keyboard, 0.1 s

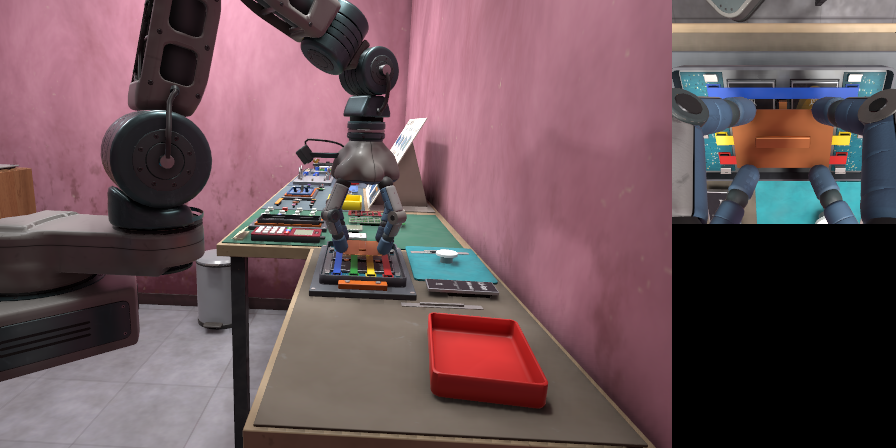R 48 183 733, 0 100 0, 74 0 67, 73, tips 0 -45 157, 45 0 157, 0 47 158, -46 0 158. Base. Camera 240, 1 21 98, 100 -3 0

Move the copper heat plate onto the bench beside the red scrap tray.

> r5 s3 x15
